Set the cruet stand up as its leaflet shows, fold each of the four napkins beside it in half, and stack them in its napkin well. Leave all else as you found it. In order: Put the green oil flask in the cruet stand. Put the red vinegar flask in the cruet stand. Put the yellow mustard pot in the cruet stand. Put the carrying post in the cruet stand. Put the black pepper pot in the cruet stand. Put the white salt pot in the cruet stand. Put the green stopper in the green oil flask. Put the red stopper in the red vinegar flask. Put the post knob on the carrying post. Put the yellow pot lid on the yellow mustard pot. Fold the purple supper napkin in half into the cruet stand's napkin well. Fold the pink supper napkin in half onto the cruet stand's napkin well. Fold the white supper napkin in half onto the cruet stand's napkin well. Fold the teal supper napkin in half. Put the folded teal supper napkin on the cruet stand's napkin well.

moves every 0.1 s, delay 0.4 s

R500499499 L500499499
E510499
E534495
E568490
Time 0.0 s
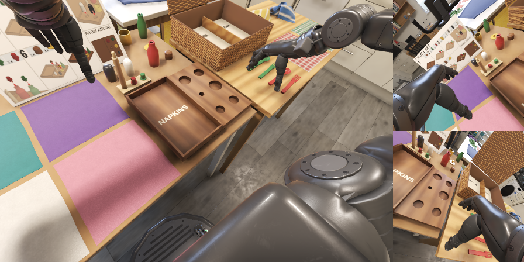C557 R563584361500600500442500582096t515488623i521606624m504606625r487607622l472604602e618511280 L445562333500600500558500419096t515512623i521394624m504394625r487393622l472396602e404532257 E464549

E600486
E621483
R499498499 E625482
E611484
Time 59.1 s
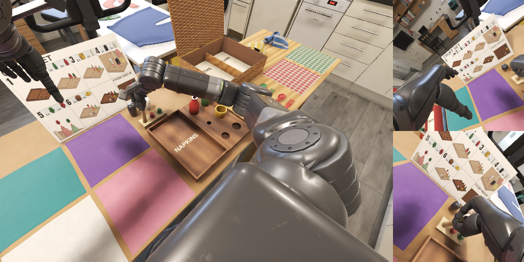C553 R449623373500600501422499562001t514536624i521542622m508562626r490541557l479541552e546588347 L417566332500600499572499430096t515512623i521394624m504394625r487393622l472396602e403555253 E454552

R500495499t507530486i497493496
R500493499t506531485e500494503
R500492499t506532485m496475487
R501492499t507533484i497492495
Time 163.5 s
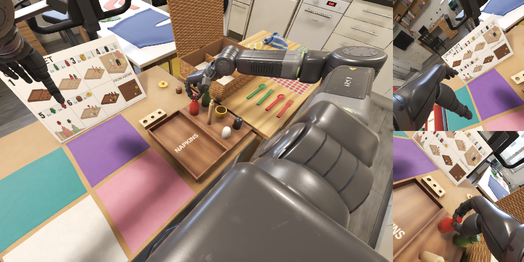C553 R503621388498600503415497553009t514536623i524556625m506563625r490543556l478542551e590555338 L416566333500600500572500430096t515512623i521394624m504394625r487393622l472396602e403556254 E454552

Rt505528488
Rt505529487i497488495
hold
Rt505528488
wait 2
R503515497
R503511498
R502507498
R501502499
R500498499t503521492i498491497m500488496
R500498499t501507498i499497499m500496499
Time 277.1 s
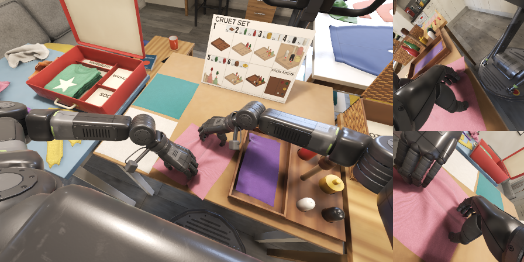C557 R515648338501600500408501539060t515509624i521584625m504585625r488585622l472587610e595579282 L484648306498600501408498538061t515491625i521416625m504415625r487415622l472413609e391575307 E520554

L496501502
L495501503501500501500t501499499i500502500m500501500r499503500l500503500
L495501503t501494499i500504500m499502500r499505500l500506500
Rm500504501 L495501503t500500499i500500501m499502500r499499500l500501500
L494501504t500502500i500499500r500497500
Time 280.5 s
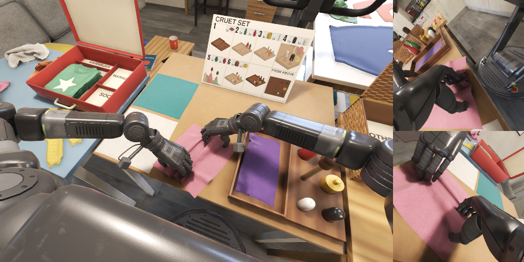C557 R518647336501600501408501538061t515509624i521584625m504586626r488585622l472587610e598578281 L479648308499600501408498538060t515491624i521416625m504416625r487415622l473413609e388572304 E520554

R503500499m500495499 L500500500500500500500
R502499499500500500500t500503500i500497500m500496499r500498500l500498500 L500498500t500497500i500503500m500502500r500503500l500503500
R501498500500502501500t500506500m500499500r500493500l500493500 L501498499499501500500t500492500i500504500m500502500r500507500l500506500
R499498501500503501500t500502500m500499500r500498500l500499500 L503498497500503500500t501484499i500508500m500503499l500506500
R498498502500504500500t500501500m500500501r500495500l500496499 L504499496500504500500t501478497i500511499m500506499r500506500l500505500
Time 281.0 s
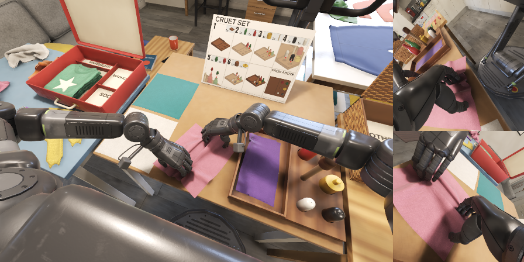C557 R518648336501600500408501538059t515509624i521584625m504583625r488585622l472587610e598578281 L479648308499600501408498538060t515491624i521416625m504416625r487415622l473413609e388572304 E520554

R498499502500504500500t500506500i500496500m500498500r500495500l500495499 L503499496500504500500t501481497i500511499m500507499r500505500l500505500
R498499503500503500500t500502500i500498500r500498500l501500500 L503499496500504500500t501486497i500510499m500508499r500507500l500506500
R498499502500503500500t500505500i500495500m500495500r500495500l500497500 L503499496500503500500t500491498i500508499m500508499r500508500l500508500
R498499502500504500500t500504500i500495500l500496500 L504499496500503500500t500496500m500507500r500507500l500507500
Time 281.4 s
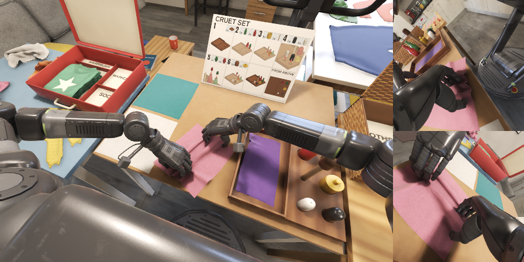C557 R518647336500600500409500541052t515513624i521582625m504579625r488581622l472584610e598579280 L479647308499600501409499541045t516481624i521422625m504419625r487421622l473419609e388572304 E520554

R498499502501504500500m500495500r500494500l500496500 L503499496500504500500t500498500i500504499m500505500r500506500l500506500
R498499502501503500500t500504500i500495500m500495500l500495500 L503499496500504500500i500503500m500504500r500505500l500505500
R498499502500503500500t500504500i500496500m500495500r500495500l500495500 L503500496500503500500t500498500i500503500m500504500r500504500l500504500
R499499502500504500500t500504500i500496500m500495500 L503500496500503500500t500496499i500504500r500503500l500504500
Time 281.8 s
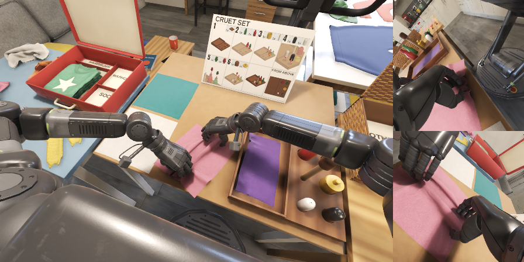C557 R517647337501600500411501546045t515517624i521578625m504576625r488576622l472580609e597578281 L480647307499600501411499545016t516463621i521434624m504429624r487429622l473427609e390573305 E520554

R499499502500504500500t500504500i500496500l500496500 L503499497500504500500t500498500m500503500r500503500l500503500
Rt500504500i500496500 Lt499502501i500501500r500503500l500503500
Rt500506499m500498500r500496500l500495500 L501499499t499505502i500499501r500503500l500503500
Rt501514497i500493499m500496499r500495500l500495500 Lt499506502i500498501m500500501r500503500
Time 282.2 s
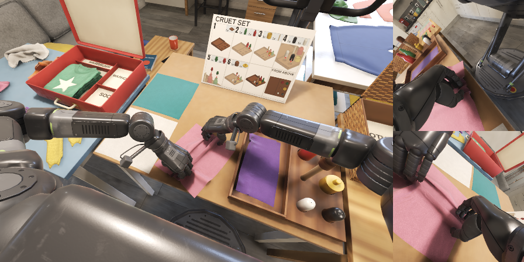C557 R516647339501600500414501550034t515522624i521572625m505570625r488570622l472573609e596579281 L481648305499600501413499550010t516461621i521438624m504434624r487435622l473433609e391574306 E520554

Rt501519494i500490497m500494498r500495500l500495500 Lt500505502i500498501
Rt501514496i500492498r500496500l501496500 Lt500504502i500498501l500501500
Rt500503500i500497500m500497500r500496500l501496500 Lr500501500
Rt499495502i500502501 Lr500501500l500502500
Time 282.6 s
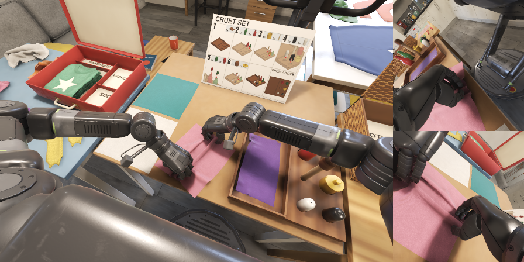C557 R515647339501600500415500553025t515527624i521568625m505567625r488567622l472568609e596579281 L482647305499600500415499553010t516463622i521439624m504437624r487439622l472437609e392575307 E520554

Rt499493503r500497500l500497500 Li500501500m500501500r500502500
Rt499494502i500501501r500497500
Rt500495502i500501501l500498500
Ll500501500
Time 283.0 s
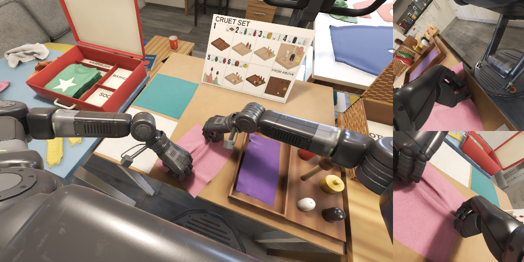C557 R515647339501600500415500553005t516541621i521560624m505561624r488561622l473563609e596579281 L482647305499600500415499552016t515467624i521437625m504436625r487441622l472439609e392575307 E520554

Rm499499501l500499500
Rr500499500l500499500 Lm500501500
Rt500506498i500496499m500497500l500499500 Lt500494498i500503499m500502499
Rt501513496i500493498m500496499l500499500 Lt501487496i500507498m500504499
Rt501517494i500490497m500495498r500499500l500499500 Lt502482493i500509497m500505498
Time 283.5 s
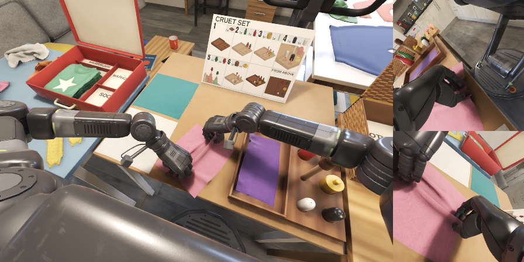C557 R516647339501600500415501553013t516533624i521562625m504561625r488558622l473560609e596579281 L482647305499600500415499552015t515468624i521438625m504437625r487442622l472441609e392575307 E520554

Rl500499500 Lt501486495m500504499
Rm500497499r500498500l500498500 Li500505499r500501500l500501500
Lm500502500
Rt501508497i500494498m501497499 Lr500502500l500502500
Rr500499500l500499500 Lt501495499i499506498m500502500r500502500
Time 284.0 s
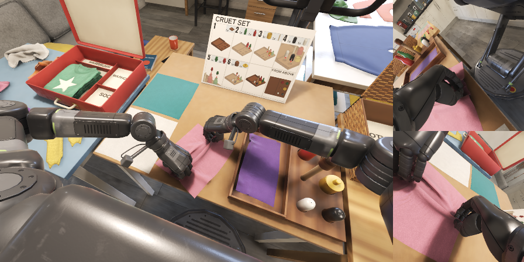C557 R516647339501600500415501553000t516543620i521557623m504556624r488557622l472559609e596579281 L482647305499600500415499552000t516455620i521444623m504442623r487442622l472441609e392575307 E520554

Li499507498m500502500r500502500l500502500
R500498499t501508497i499493498l500499500 L501498499t502494498m500502500r500502500
R500496499m500497499 L501496499t502493497i500508497m500503499r500502500l500502500
R500494499r500499500 L501493499r500502500
R501492499t501509497l500499500 L500492499
R501491499i500493498m500497499 L500491499r500501500
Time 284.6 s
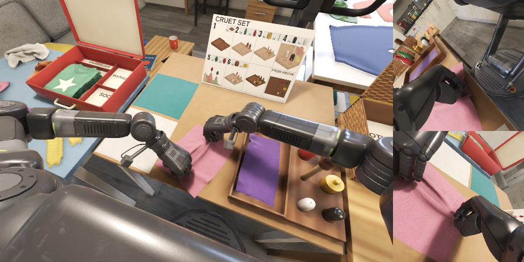C557 R515647339501600500415500553000t516544620i521557624m505555624r488554622l472556609e596579281 L482647305499600500415499552000t515452620i521444624m504444624r487445622l472443609e392575307 E520554

R501490499i500492498 L501490499
R500491499t501509496m500496499r500499500 L501491499t500508504i500500501m500500502r500504500l500503500
R500494499t501510496l500499500 L500494499t500507504i500501501m500501502r500505500l500505500
Ri499491497m500496499r500498500 Lt500505504i500502501m500502502r500501500l501502500
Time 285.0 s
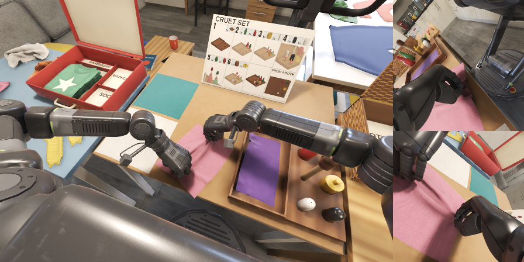C557 R515645339501600500415501553000t516544621i521557624m504555624r488554622l472555609e596578282 L482645305499600501415499552000t515452620i521445624m504446623r487447622l472445609e391574307 E520554

Rt501511496 L501499499t500500501i500504500m500504500
R501499500m500496499l500499500 Lt501500500i499502500m500501500
Rm500495498 Lt501491497i499506498m500503499l500499500
Rt501512495i499490496r500499499l500499500 Lt502484494i499509497m500504498
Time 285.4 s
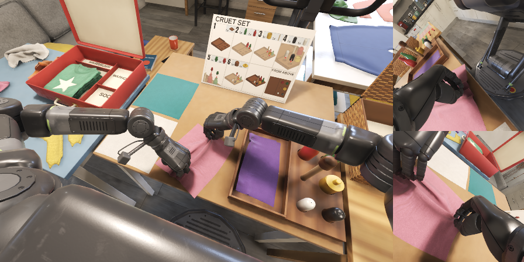C557 R515642339501600500415501553000t516544621i521556625m504554624r488553622l472554609e597576282 L482642305499600501415499552000t515459624i521445625m504446625r487451622l472449609e391573307 E520554

Lt502481492i499511495m500505497
R501497499 Lt502487494i499507496m500502498r500498500l499498501
R501494499 L500498499t501504499i500495499m500490500r500490501l498488502
R501490499 Lt500523502i501481501m499480502r500479501l499479501
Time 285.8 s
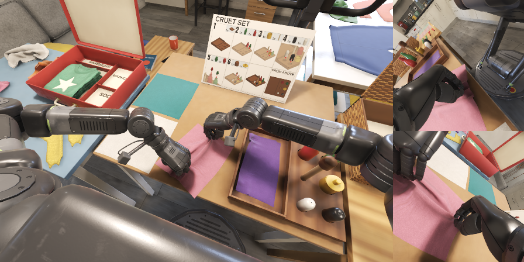C557 R515642339501600500415501553000t516544622i521557625m504554625r488551622l472553609e597576282 L482642305499600501415499552000t515457624i521447625m504449625r487449622l473447609e391573307 E520554

R500487499 L501497499500501500500t500530502i501479501m499477502r500476500l501479500
R500484499 L501497499i500481501m501484501r500484499l501488499
R500482499 L501496499500501500500t500512500m501491500r500492499l501492499
R501480499 L500496499i499497499m501496499
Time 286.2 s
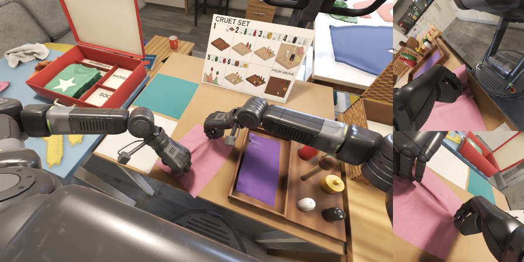C557 R516641339501600500415501553000t515544622i520557625m504554625r488550621l472553609e597576282 L482642305499600500415499552000t515456622i521444625m504445624r487443622l471441610e391573307 E520554

R501480499 L500496499500501500500
R501481499
R501481499 L501497500500501500500
R500481499500500501500 L501496500
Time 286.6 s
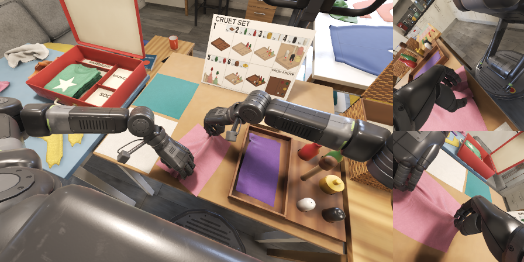C557 R515634339501600500415500553000t515544622i520557625m504554625r488550621l472553609e598573282 L482641305500600500416500554045t515483624i521423626m504425626r487423622l472423610e391573307 E520554

R500483499 L501496499500501500500
R501485499
R501488499e501491502 L500498499
R500492499
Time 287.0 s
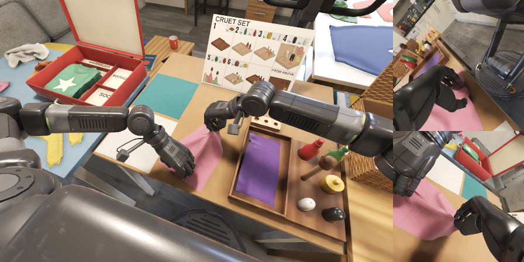C557 R516627339501600500415500553000t515544622i520557625m504554625r488550621l472553609e600569283 L482640305500600500416500555045t515484624i521423625m504423625r487423622l472421610e391572307 E520554

hold
hold
R501499499 L501499499
hold
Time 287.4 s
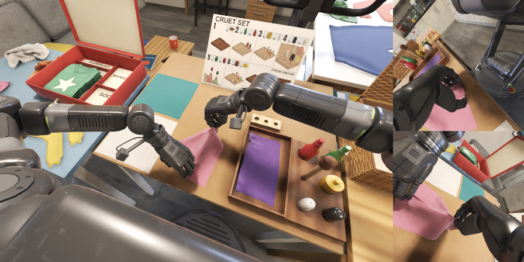C557 R516621339500600500415500553000t515544622i520557625m504554625r488550621l472553609e600566283 L482639305500600500417500555045t515484624i521423625m504423625r487423622l472421610e391572307 E520554

hold
hold
hold
L501498498
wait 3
L500497499t500505500i500494500m500494500r500494500l500494500
L500494499t500507500i500492500m500492500r500492500l500493500
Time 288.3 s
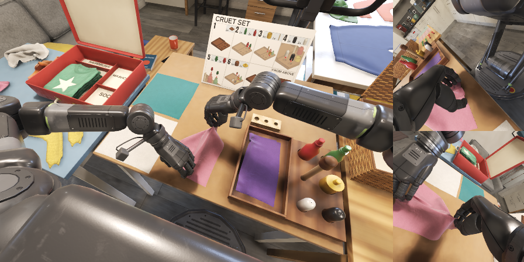C557 R515621339500600500415500553000t515544622i520557625m504554625r488550621l472553609e601565283 L482639305500600500417500555045t515484624i521423625m504423625r487423622l472421610e391572307 E520554

L502493500l500494500
L504493501i500497500m500497500
L507495503
L510497505
L512499506
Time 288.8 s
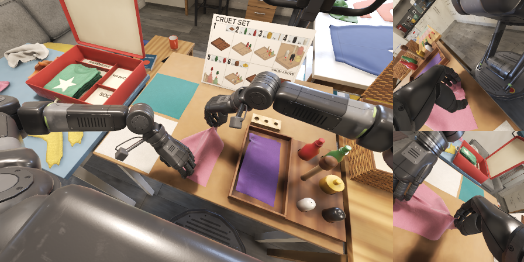C557 R515621339500600500415500553000t515544622i520557625m504554625r488550621l472553609e601565283 L482638304500600500417500555054t515487624i521419625m504419625r487418622l472416610e390572307 E520554

L511499507
L510499506
L509499505
L508499503
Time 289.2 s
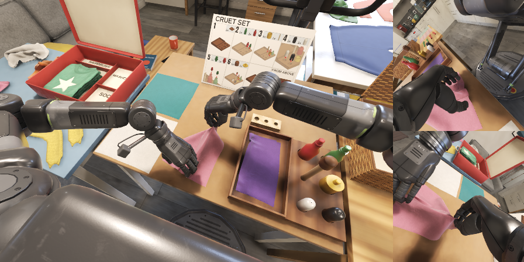C557 R515621339500600500415500553000t515544622i520557625m504554625r488550621l472553609e601565283 L485636306500600500417500555060t515490624i521416625m504416625r487415622l472414610e392572309 E520554

L506499503
hold
hold
L501499499
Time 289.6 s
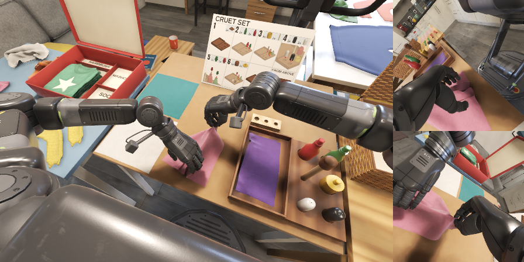C557 R515621339500600500415500553000t515544622i520557625m504554625r488550621l472553609e600565283 L489637309500600500417500555060t515490624i521416625m504416625r487415622l472414610e396574312 E520554

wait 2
R499498500
R496498501500499500500
R494497501500498500500
R492497502
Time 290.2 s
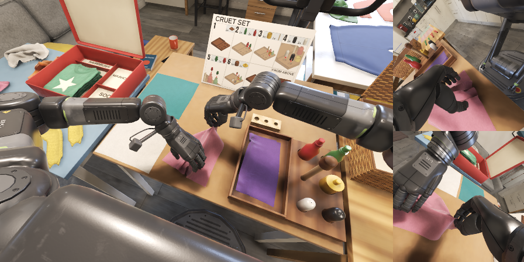C557 R515621339500600500415500553000t515544622i520557625m504554625r488550621l472553609e600565283 L490637310500600500417500555060t515490624i521416625m504416625r487415622l472414610e398575313 E520554

R491497503500498500500
R490497503
R490496504501498500500
R490496504501498500500
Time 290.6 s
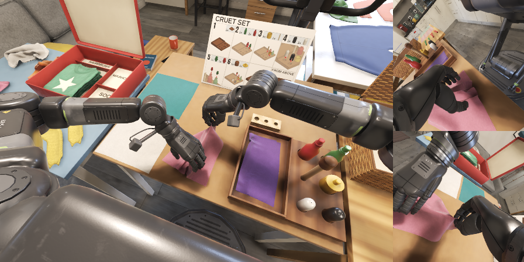C557 R513620340500600500414500551000t515544622i520557625m504554625r488550621l472553609e599565284 L490637310500600500417500555060t515490624i521416625m504416625r487415622l472414610e398575313 E520554

R490496503500498500500
R490497503500498500500
R491497503500498500500
R492497503500498500500
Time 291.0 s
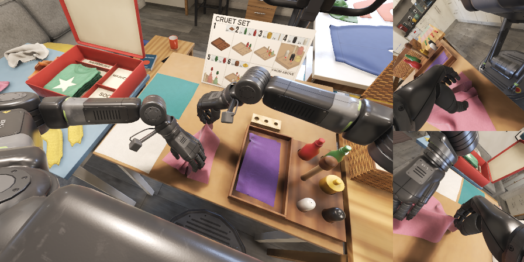C557 R509619342500600500413500549000t515544622i520557625m504554625r488550621l472553609e595565286 L490637310500600500417500555060t515490624i521416625m504416625r487415622l472414610e398575313 E520554

R494497502
R495498501
R497499500501499501500
hold
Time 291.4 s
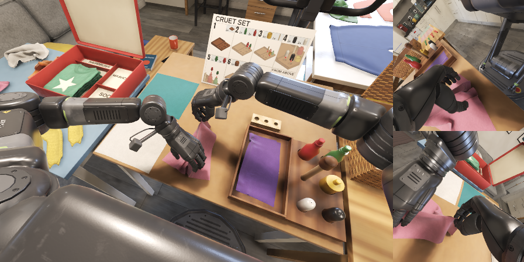C557 R505618344500600500411500546000t515544622i520557625m504554625r488550621l472553609e590565289 L490637310500600500417500555060t515490624i521416625m504416625r487415622l472414610e398575313 E520554

R501499499500500500500
hold
hold
hold
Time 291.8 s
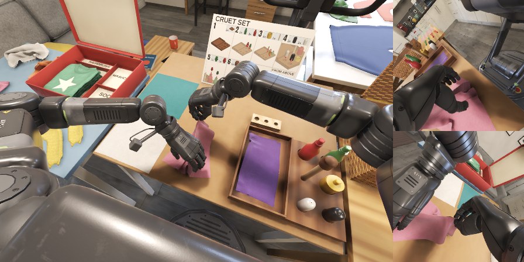C557 R503618344500600500411500545000t515544622i520557625m504554625r488550621l472553609e589565290 L490637310500600500417500555060t515490624i521416625m504416625r487415622l472414610e398575313 E520554

hold
R502499498 L501499499t500503500i500497500m500497500r500498500l500497499
L502499499501499501500t500509500i500492500m500492500r500492500l500493498
R503499498 L504499500502498503500t500514500i500487500m500487500r500487500l500489496
R503500498 L505499500503497504500t500512500i500488500m500488500r500488500l500490496
R504500498 L505499500503497504500
